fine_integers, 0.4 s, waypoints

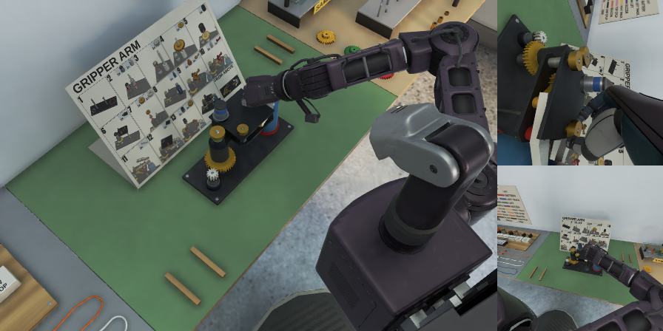R 539 -48 173, 63 -15 -77, 24 97 1, 10, tips 12 24 104, 14 55 105, 5 38 53, -8 36 47, -18 35 43. Base. Camera -76 314 1022, 46 -26 -85, -49 -87 0
53900,-4763,17331,3041,24256,-1032,954,1163,2415,10384,1383,5492,10461,545,3765,5302,-848,3573,4662,-1826,3525,4253,0,0,0

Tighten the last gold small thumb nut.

53896,-4828,17283,3588,24212,-1239,0,2187,5898,8491,1959,2357,8840,545,3769,5297,-799,3438,4799,-1770,3431,4335,2,5,5
